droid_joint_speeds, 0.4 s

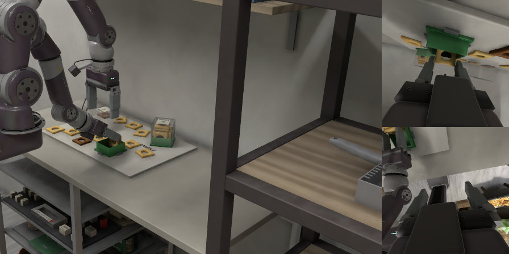R joints 0 4 16 127 0 33 0, 333 -191 249, 0 0 -100, 0 -100 0, 94. L joints -40 34 65 69 -135 46 -6, 493 -29 66, 81 -3 -58, -1 100 -6, 52. Torso joints 811. Base. Camera -571 -1322 796, 70 61 -38, 67 -74 5

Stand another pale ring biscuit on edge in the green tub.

[0.00, 0.00, 0.00, 0.00, 0.00, 0.00, 0.00, 0.00, 0.00, -0.03, 0.01, 0.02, -0.01, -0.01, 0.01, 0.33, 0.000, 0.000, 0.000, 0.000]
